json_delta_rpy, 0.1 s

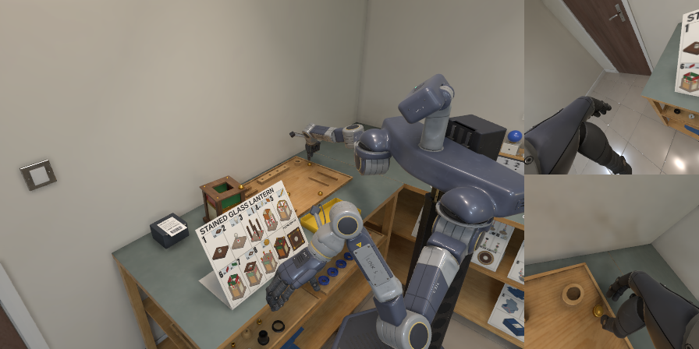R 47 -883 66, 0 0 -100, -50 -87 0, 32, tips 15 23 124, 23 70 125, 6 71 125, -10 40 66, -22 39 60. L 535 210 295, 0 0 -100, -100 0 0, 96, tips 15 12 123, 21 -106 124, 4 -106 125, -13 -107 122, -28 -104 102. Base. Camera 733 759 963, -20 -84 -49, -96 26 -4

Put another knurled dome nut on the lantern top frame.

{"right": {"position": {"x": 0.2, "y": 0.2, "z": -2.5}, "thumb": {"thumb_x": 0.4, "thumb_y": 1.1, "thumb_z": 0.0}}}
